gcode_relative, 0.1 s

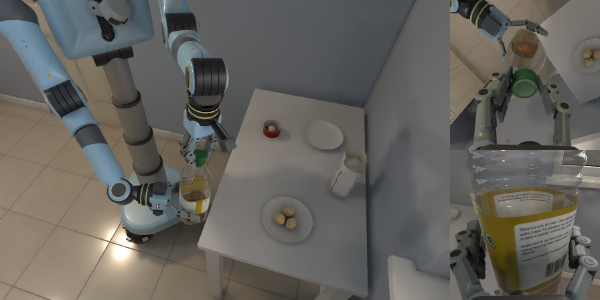R 649 55 338, 50 85 -13, 86 -50 5, 102. L 642 60 524, -4 -14 -99, -9 99 -13, 34. Camera 1064 -95 1075, -57 31 -76, 48 88 0

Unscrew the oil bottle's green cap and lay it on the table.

T1 G91 G1 X0.0 Y0.0 Z0.0 A0.0 B0.0 C0.0 S73.1
T2 G91 G1 X0.0 Y0.0 Z0.0 A0.0 B0.0 C0.0 S25.2
